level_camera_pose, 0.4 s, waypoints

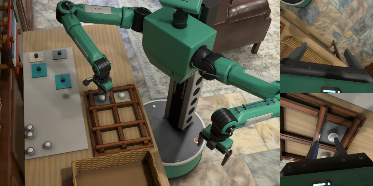R -127 1325 1189, 2 100 1, -66 0 75, 46. L 341 1135 729, 0 100 0, 70 0 -72, 110. Base. Camera 2195, 4 74 67, 100 -5 0
R468831547502600501434500575046 L585784432500600500570500428110 B500500500

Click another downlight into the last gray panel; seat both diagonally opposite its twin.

R451832539504600501475500597046
